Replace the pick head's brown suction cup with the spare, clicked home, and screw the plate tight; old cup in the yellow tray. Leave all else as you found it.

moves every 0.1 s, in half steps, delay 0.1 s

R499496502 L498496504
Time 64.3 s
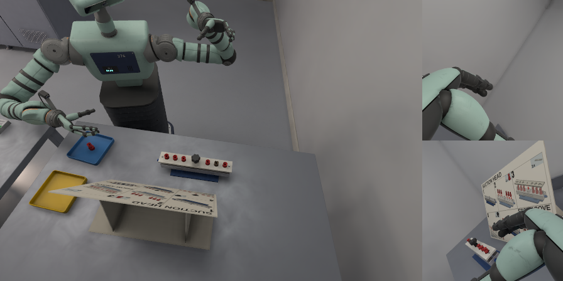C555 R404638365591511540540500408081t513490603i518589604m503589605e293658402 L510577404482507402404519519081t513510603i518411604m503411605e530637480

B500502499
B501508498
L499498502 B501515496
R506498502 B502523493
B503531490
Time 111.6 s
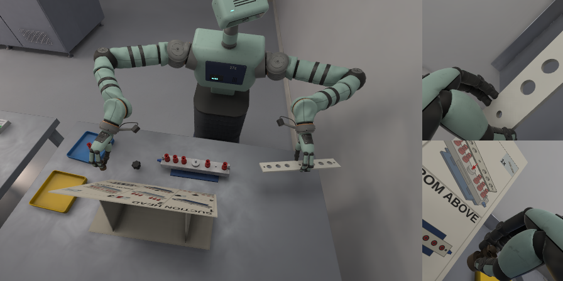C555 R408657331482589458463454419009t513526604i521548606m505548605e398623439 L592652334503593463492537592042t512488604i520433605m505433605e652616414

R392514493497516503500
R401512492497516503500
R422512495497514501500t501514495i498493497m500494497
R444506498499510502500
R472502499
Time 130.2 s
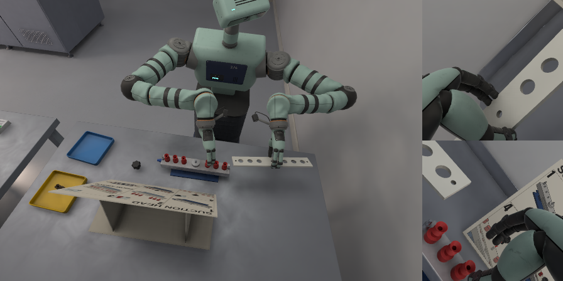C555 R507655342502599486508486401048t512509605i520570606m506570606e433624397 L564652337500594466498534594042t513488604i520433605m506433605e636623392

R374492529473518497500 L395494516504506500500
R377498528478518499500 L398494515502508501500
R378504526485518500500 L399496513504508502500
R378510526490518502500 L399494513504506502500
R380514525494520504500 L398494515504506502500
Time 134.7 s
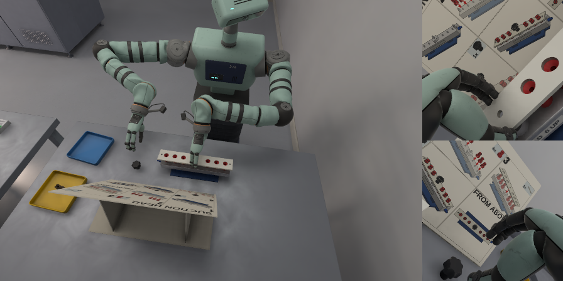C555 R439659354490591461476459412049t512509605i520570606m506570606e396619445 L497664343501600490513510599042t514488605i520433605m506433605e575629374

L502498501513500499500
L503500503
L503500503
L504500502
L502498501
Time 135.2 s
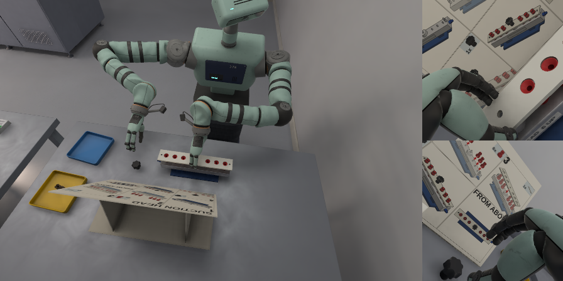C555 R439659354490591461476459412049t512509605i520570606m506570606e396619445 L497665343502600498513502599042t514488605i520433605m506433605e574629374

hold
hold
hold
L503500503
L503504503
L504504502
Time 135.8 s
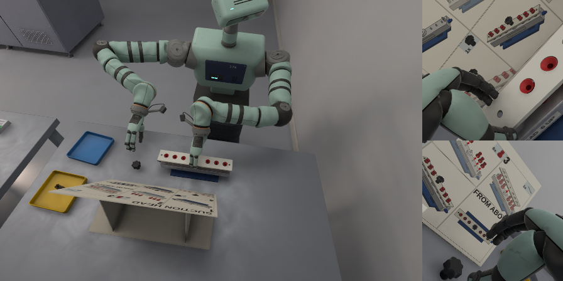C555 R439659354490591461476460412049t512509605i520570606m506570606e396619445 L496666343502600498513502599042t514488605i520433605m506433605e574629374

L502504501
L502504501t502469491i499514498
L503506503
L503506503
L502506501
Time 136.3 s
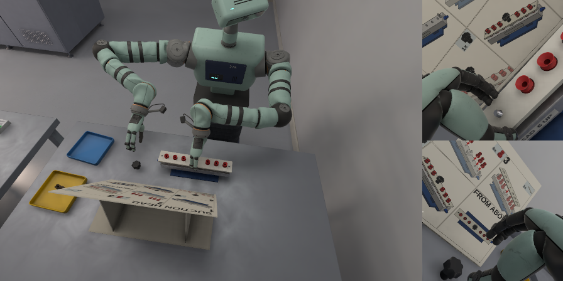C555 R439659354490591461476460412049t512509605i520570606m506570606e396619445 L497668343502600498513502599042t514488605i520433605m506433605e574631374

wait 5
Lt501484497i499507499m499508498
Lt499500500i500501500m500501500
Lt500501500i500499500m500499500
L503498503t500501500i500498500m500498500
Lt500501500i500497500m500498500
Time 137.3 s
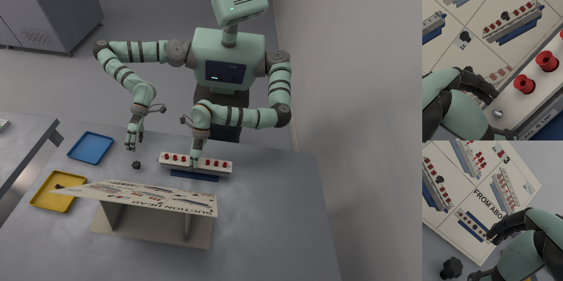C555 R439659354490591461476460412049t512509605i520570606m506570606e396619445 L496669343502600498513502599046t513491605i520432605m506432606e574631374

Lt500502500i500497500m500497500
Lt500508500i500492500m500492500
hold
Lt500505500i500496500m499496500
hold
Li500501500
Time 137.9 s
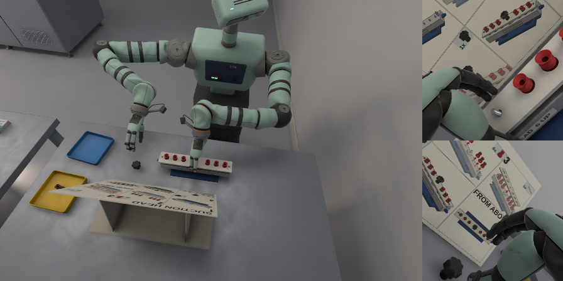C555 R439659354490591461476460412049t512509605i520570606m506570606e396619445 L497669343502600498513502599061t513498605i520424606m506424606e574631374

hold
R500502496506498501500 L504484502t499499500
R497514486517496496500e507498479 L504464502
R493528471531492494500e507504468 L518446499495500502500
R488538458543486492500 L545436497486500507500
R489550456543486492500 L573438492480500511500
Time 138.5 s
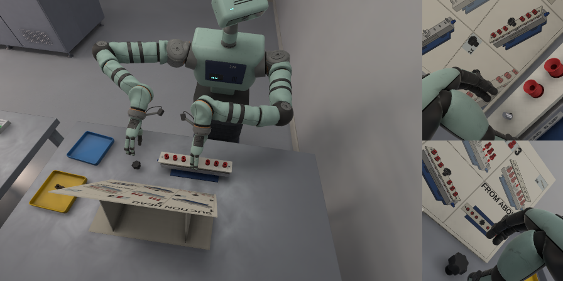C555 R438663351493596473479472406049t512509605i520570606m506570606e397619442 L498663343501600496513503599060t512497605i520424605m505424606e575628374

R494556465535488494500 L596444489474500515500
R498556480524492495500 L609456490472500514500
R501544494 L612462492474500510500
R499528502 L611468489479500508500
R498510504 L612474487483500504500
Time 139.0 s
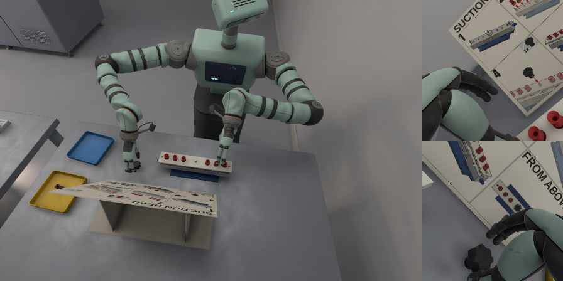C555 R436678343500600500487501401049t512509605i520570606m506570606e401626431 L522649339489596473511528595060t512497605i520424605m505424606e604626375

R501500503 L616480485487498499500
L614486484493498497500e597490557
L609490484496498494500e588486560
L604492486497498492500e574484560
L588496488499498493500
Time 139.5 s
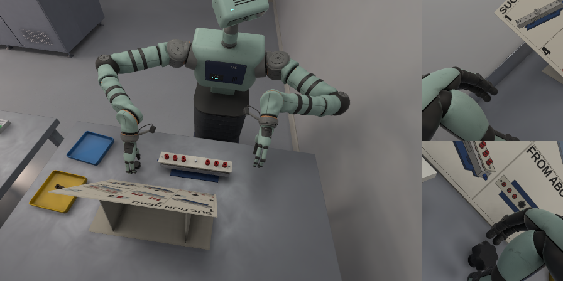C555 R436680343500600500487500401049t512509605i520570606m506570606e401626431 L553645334489592463511538592060t512497605i520424605m505424606e633625389

L568494490501498494500
L544498495
hold
L504498502499500497500
hold
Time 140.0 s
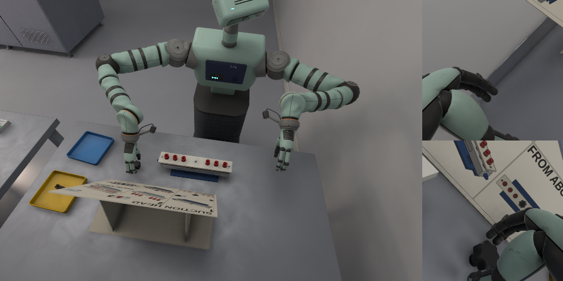C555 R436680344500600500487500401049t512509605i520570606m506570606e401626431 L569645332494593463511537592060t512497605i520424605m505424606e643622399

hold
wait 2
L499496502
hold
L499498502
hold
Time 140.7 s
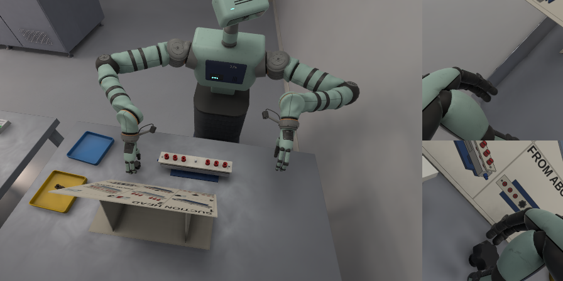C555 R436680344500600500487500401049t512509605i520570606m506570606e401626431 L568645332494593463512538592060t512497605i520424605m505424606e643622399

hold
Rt501504500i500498500m499496500
Rt501510500i500492500m499491500
Rt500513500i500488500m500487500
Rt500512500i500488500m500487500
Rt500511500i500487500m500488500
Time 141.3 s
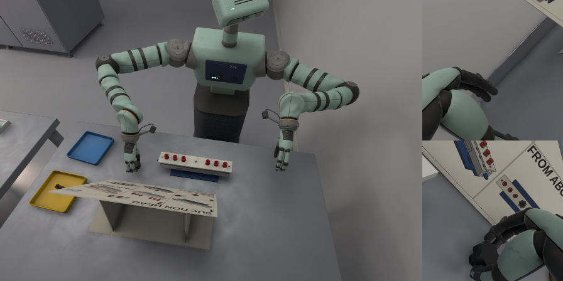C555 R436680344500600500487500401030t513518605i520561606m505560606e401626431 L568645332494593463512538592060t512497605i520424605m505424606e642622399

Rt500502499i500499499m500498498
Rt501511496i499497498m500496496
Rt502520493i499495497m500493495
Rt502521493i499493497m500491496
Ri499490498m499489497
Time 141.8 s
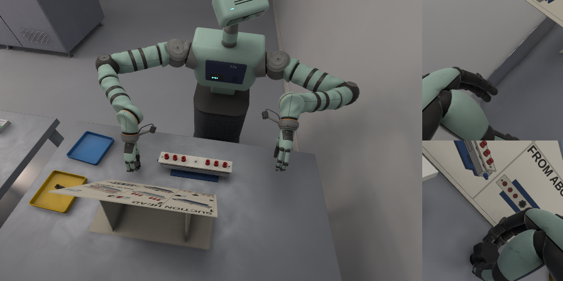C555 R436680344500600500487500401024t513522604i520558605m506559605e401626431 L568645332494593463512538592060t512497605i520424605m505424606e642622399

hold
hold
R499494502t501514496i499492498m500491497
R499488502
R501480503
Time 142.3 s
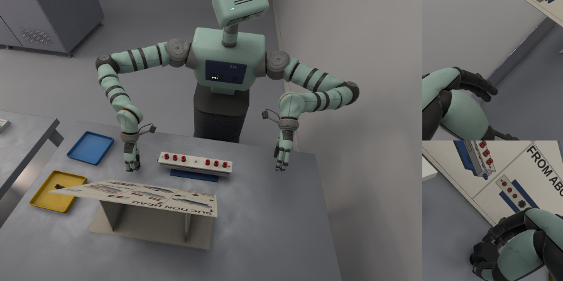C555 R436679344500600500487500401024t513521604i520558605m505558605e401626431 L568645332494593463512538592060t512497605i520424605m505424606e642622399

R501470503t501515496
R501460503
R501458503
R499466502
R500478500
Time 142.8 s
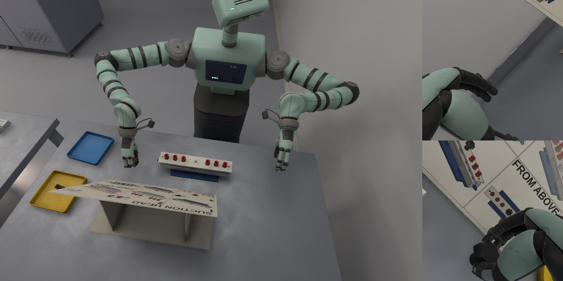C555 R436670344500600500487500401024t513521604i521557605m505558605e401622432 L568645332494593463512538592060t512497605i520424605m505424606e642622399

hold
hold
R501498503
hold
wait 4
R498474504
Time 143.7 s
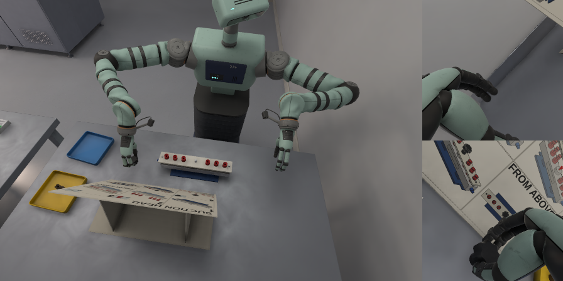C555 R436670344500600500487500401024t513521604i521557605m505558605e401622432 L568645332494593463512538592060t512497605i520424605m505424606e642622399

R503446503500498500500
R516424503495492502500
R531418505488482503500
R554442506480468507500
R576472505472454510500
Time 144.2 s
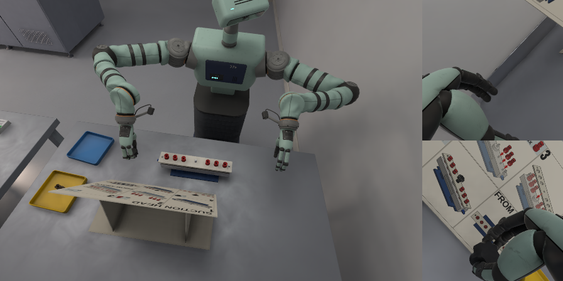C555 R440654344498600493497493400024t513521604i521557605m505558605e401617433 L568645332494593463512538592060t512497605i520424605m505424606e642622399

R585488504471448511500t500518495i498491498m500491497
R587492505474446510500t501521493i498490497m500490496
R592492505479442508500t501523493i498489497m500489496
R596494504491440507500
R595496502504442506500
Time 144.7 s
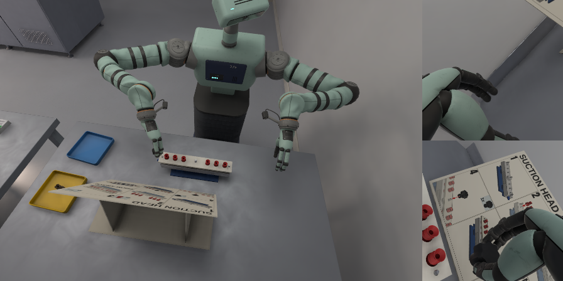C555 R464651344498595470547474416024t512521604i520557605m505558605e402621430 L568645332494593463512538592060t512497605i520424605m505424606e642622399

R592498498515442506500
R590498498524444506500
R586500498530448506500
R577504498528452506500
R565510500524460506500
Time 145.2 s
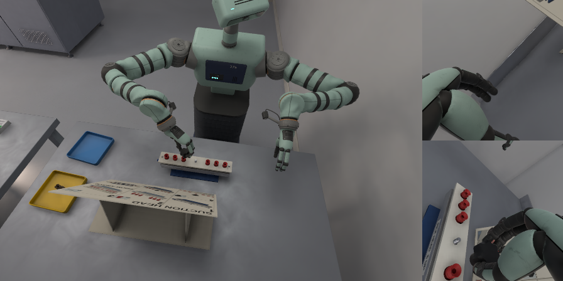C555 R489652343504599490585491447023t512521604i520557605m505558605e414623412 L568645332494593463512538592060t512497605i520424605m505424606e642622399

R543522501515474504500
R521532502508488501500
R505522504
Rt502516495i498492498m500492497
Rt502515496
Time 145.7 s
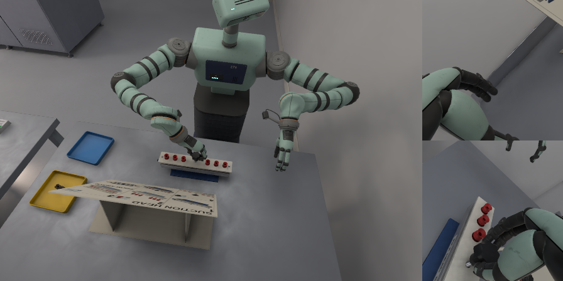C555 R497658344502600501592498462023t512521604i520557605m505558605e424626403 L568645332494593463512538592060t512497605i520424605m505424606e642622399

hold
Ri499492498
R497500501
R497502501
R497502501
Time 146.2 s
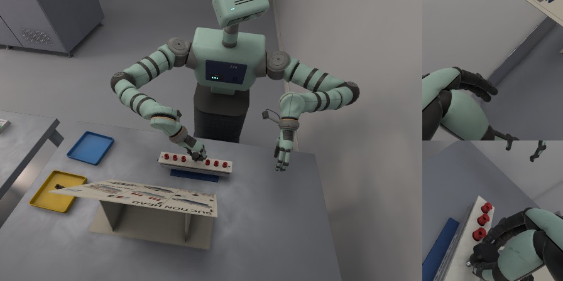C555 R496659343502600501592498462024t512521604i520557605m505558605e424627403 L568645332494593463512538592060t512497605i520424605m505424606e643622399

R499504502
R501504503
R499504502
hold
R498498504
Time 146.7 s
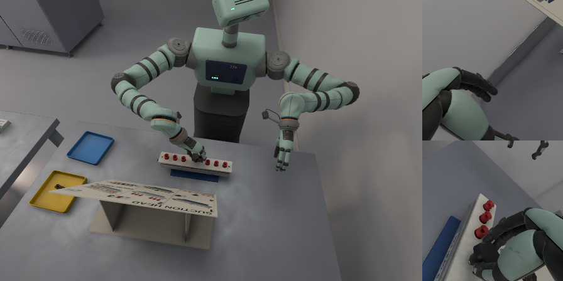C555 R496661343502600501592498462024t512521604i520557605m505558605e424628403 L568645332494593463512538592060t512497605i520424605m505424606e642622399

hold
hold
R501498503499500502500
R503500503498502504500
R503502503498512504500
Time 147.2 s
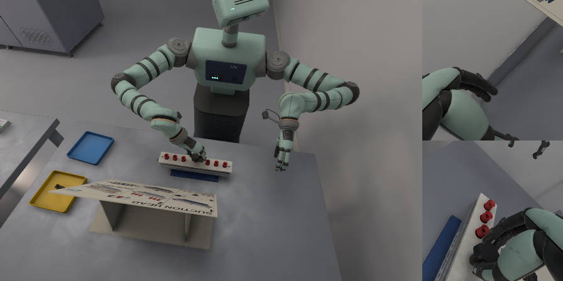C555 R496661343501600500592499461024t512521604i520557605m505558605e424628403 L568645332494593463512538592060t512497605i520424605m505424606e642622399

R501502503499526502500
R500500504500554500500 L498496504
R503498503500582500500m500492498
R503498503500592500500t503519494i498492497m500491497
R503498503500594500500t504521493i498491497m500490497
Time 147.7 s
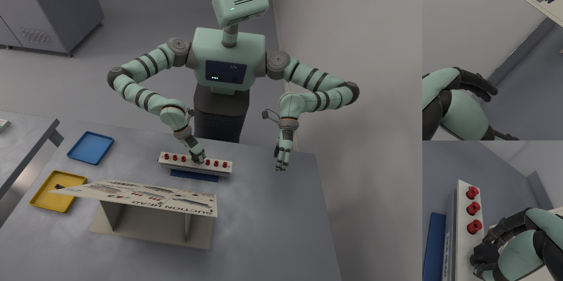C555 R497662344500600500564500423024t511521604i520557605m505558605e422622405 L568645332494593463512538592060t512497605i520424605m505424606e642622399

R504498502500596500500t505523492i498489497m500488496
R502498501500596500500
R502498501500596500500
R504498502500596500500
R504498502499596502500e589444471
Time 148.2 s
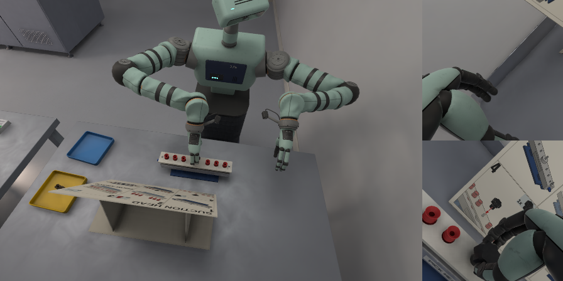C555 R497662343501600500479501402024t511521604i520557605m505558605e432611400 L568645332494593463512538592060t512497605i520424605m505424606e642622399

R502498501501596503500
R502498501501596503500
R502496501499590502500
R502492501499556502500
R501490503
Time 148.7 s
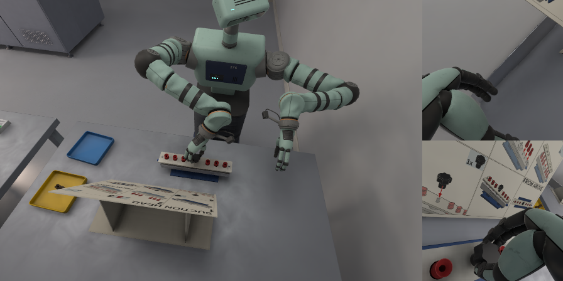C555 R497661343500600500413500451024t511522604i520557605m505559606e456597394 L568645332494593463512538592060t512497605i520424605m505424606e642622399

Rt506522492
R501490503500500500500
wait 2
Rt504517495i499491497m500490496
Rt501506499i500497499m500497499
Rt500499500i500501500m500501500
Rt500499500i500501500m500501500
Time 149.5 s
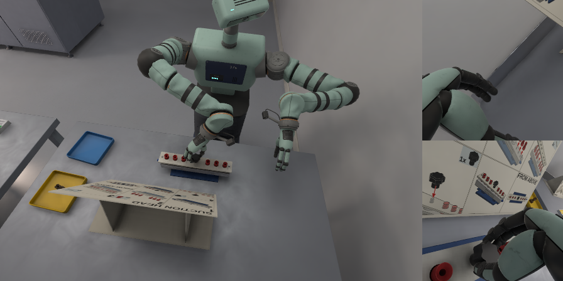C555 R497661343500600500411500454025t512521604i520558605m506559606e459596394 L568645332494593463512538592060t512497605i520424605m505424606e643622399

Rt500498500i499502500m500502500
Rt500498500i500502500m500502500
Rt500494500i500505500m500504499
Rt501489500i500511500m500510499
Rt501485500i500515500m500515499
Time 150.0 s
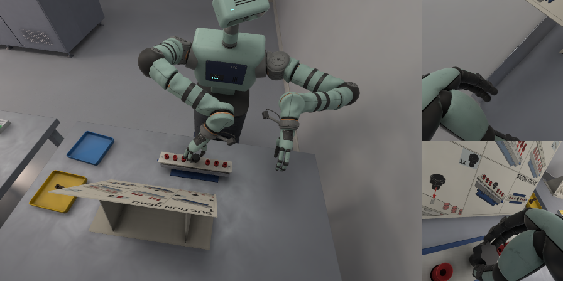C555 R497660343500600500411500454032t511518604i520561605m505563606e459595394 L569645332494593463512538592060t512497605i520424605m505424606e643622399

Rt501483500i500517500m500516500
Ri500511500m500510500
hold
hold
hold
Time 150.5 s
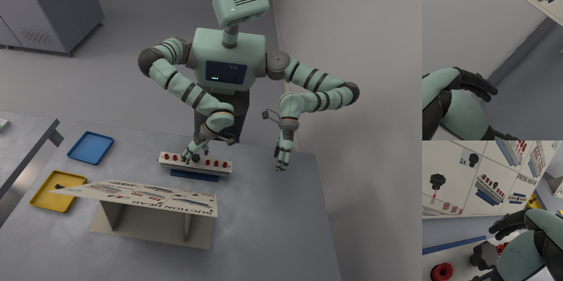C555 R497661343500600500411500454070t512498604i520581606m506581605e459595394 L569645332494593463512538592060t512497605i520424605m505424606e642622399

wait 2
R497498503500494500500
R497500503500464500500
R497500503501432498500
R496500505501418498500
R496500505500414500500
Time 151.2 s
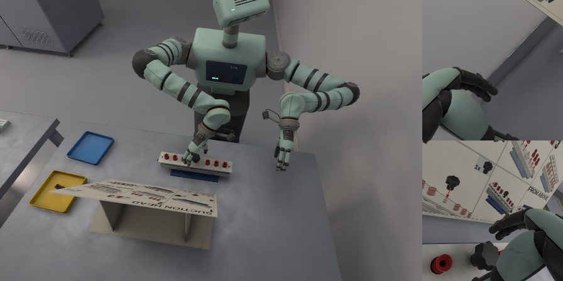C555 R497661343500600500427500432070t512498604i520581606m505581605e451598395 L569645332494593463512538592060t512497605i520424605m505424606e642622399

R497500503498414499500
R498498504499414497500
R498498504501414498500
R498496499498418499500
R500494489488448497500
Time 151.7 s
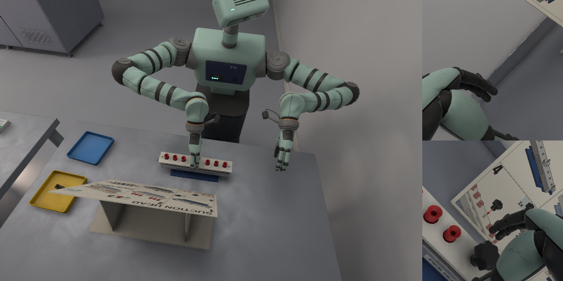C555 R497661343499600501499501400070t512498604i520581606m505581605e430611400 L568645332494593463512538592060t512497605i520424605m505424606e643622399

R502492481476482494500
R505490478473498493500
R509490480475500493500
R516494487485500496500
R524498491t501504501
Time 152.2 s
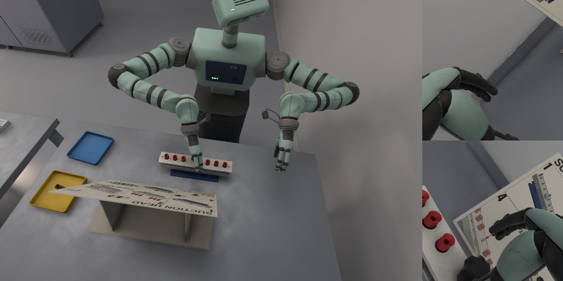C555 R499660337504598481522480404075t512494604i520581606m505581605e425619402 L568645332494593463512538592060t512497605i520424605m505424606e642622399

R523498482
R517498475t501507502
R504500471t499510502
R490498472t497511502
R476498479t496509501
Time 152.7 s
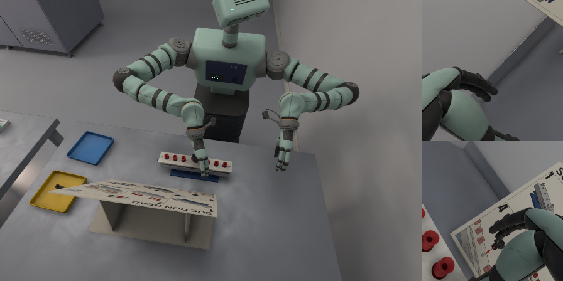C555 R503660333504598480521480404074t517494604i520581606m505581605e430620399 L569645332494593463512538592060t512497605i520424605m505424606e642622399

R467498490t494505500
R465498505t493501500
R469498517t492497499
R477498527t493492499
R490500533t496489498
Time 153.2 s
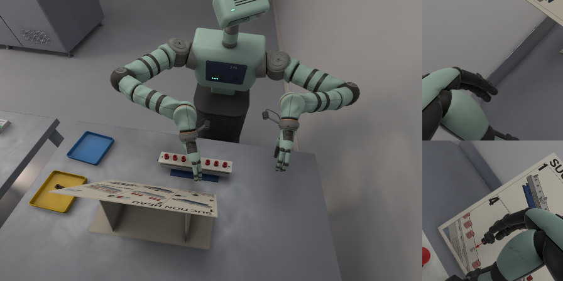C555 R497660330504598479521479405059t513510606i520581606m505581605e426620402 L568645332494593463512538592060t512497605i520424605m505424606e642622399

R505500533t500486498
R518498529t503487498
R529498519t507489499
R532498507t509494500
R531498494t511498501
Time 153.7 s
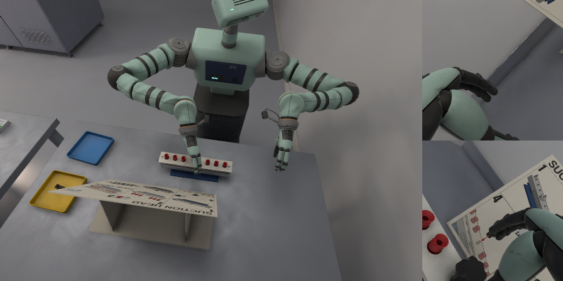C555 R498660337505598479522479405074t504494602i520581606m505581605e424620403 L568645332494593463512538592060t512497605i520424605m505424606e642622399

R526498481t512502502
R512500472t509506502
R497500471t504508502
R484498476t500510502
R474498484t497510502
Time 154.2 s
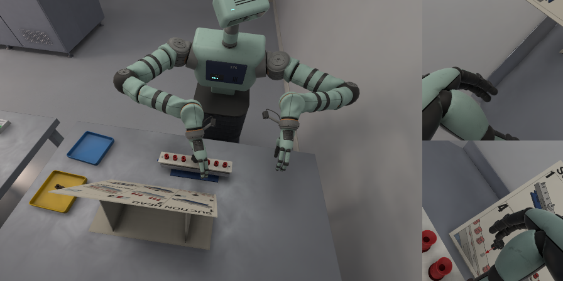C555 R503660332504598480522480404078t520490603i520581606m505581605e430621399 L569645332494593463512538592060t512497605i520424605m505424606e642622399

R467498497t494508501
R466498509
R471500522t490498499
R479500533t488492499
R495500537t489485498
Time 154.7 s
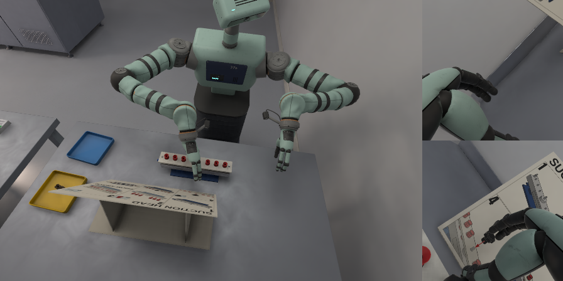C555 R497660330505598480521479404055t519513605i520581606m505581605e426621402 L569645331494593463512537592060t512497605i520424605m505424606e642622399

R510500537t494479498
R525500528t501479498
R532498516t506483498
R533498499t510490499
R528498486t511497501
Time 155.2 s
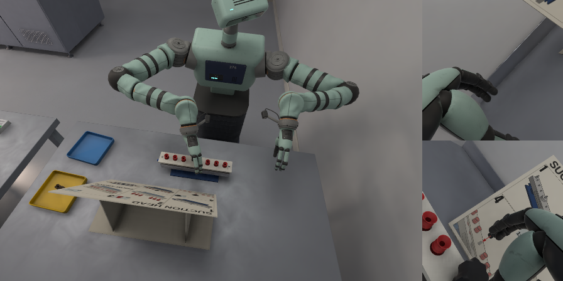C555 R499660337505598479522479405076t503492602i520581606m505581605e425620402 L568645332494593463512538592060t512497605i520424605m505424606e642622399

R517498477t510502502
R505500474t507507502
R491500475t503510503
R478500480t499511502
R470500489t496511502
